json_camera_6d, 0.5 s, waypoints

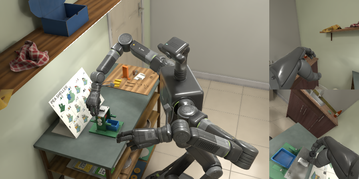R -238 143 1867, 3 80 60, -29 58 -76, 27, tips 15 26 125, 23 68 125, 6 68 125, -10 40 66, -21 39 60. L -31 200 1203, -65 33 69, 75 10 66, 61, tips 15 -8 124, 24 -85 125, 6 -85 125, -10 -40 66, -21 -39 59. Base. Camera 1382, -3 -80 -59
{"right": {"position": [-0.238, 0.143, 1.867], "rotation": [0.957, 0.148, -0.250, -0.289, 0.583, -0.760], "gripper": 0.027, "thumb": [0.015, 0.026, 0.125], "index": [0.023, 0.068, 0.125], "middle": [0.006, 0.068, 0.125], "ring": [-0.010, 0.040, 0.066], "little": [-0.021, 0.039, 0.060]}, "left": {"position": [-0.031, 0.200, 1.203], "rotation": [-0.150, -0.937, 0.316, 0.748, 0.101, 0.656], "gripper": 0.061, "thumb": [0.015, -0.008, 0.124], "index": [0.024, -0.085, 0.125], "middle": [0.006, -0.085, 0.125], "ring": [-0.010, -0.040, 0.066], "little": [-0.021, -0.039, 0.059]}, "base": [0.000, 0.000, 0.000]}

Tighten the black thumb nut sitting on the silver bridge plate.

{"right": {"position": [-0.238, 0.143, 1.867], "rotation": [0.997, -0.068, 0.032, 0.066, 0.595, -0.801], "gripper": 0.006, "thumb": [0.016, 0.034, 0.123], "index": [0.023, 0.063, 0.125], "middle": [0.006, 0.063, 0.124], "ring": [-0.010, 0.041, 0.065], "little": [-0.021, 0.039, 0.060]}, "left": {"position": [-0.032, 0.200, 1.203], "rotation": [-0.150, -0.937, 0.315, 0.748, 0.101, 0.656], "gripper": 0.062, "thumb": [0.015, -0.008, 0.124], "index": [0.024, -0.085, 0.125], "middle": [0.006, -0.085, 0.125], "ring": [-0.010, -0.040, 0.066], "little": [-0.021, -0.039, 0.060]}, "base": [0.000, 0.000, 0.000]}
